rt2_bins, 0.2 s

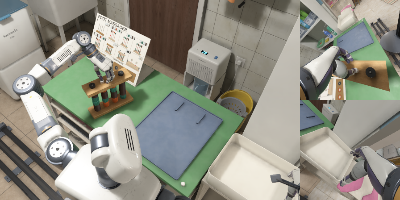R 355 -518 272, 0 0 -100, 100 0 0, 96, tips 15 -12 123, 21 106 124, 4 106 125, -13 107 122, -28 104 102. L 524 378 233, 0 0 -100, -5 100 0, 25, tips 14 -27 124, 23 -66 125, 6 -66 125, -10 -41 66, -22 -39 59. Base. Camera -203 -269 1186, 57 31 -76, 48 -88 0

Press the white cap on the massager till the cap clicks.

0 128 128 128 128 128 128 0 128 128 128 128 128 128 128 128 128 128 128 128 128 128 128 128 127 123 128 128 128 190 128 128 128 128 128 128 128 128 128 128 128 128 128 128 128 128 128 128
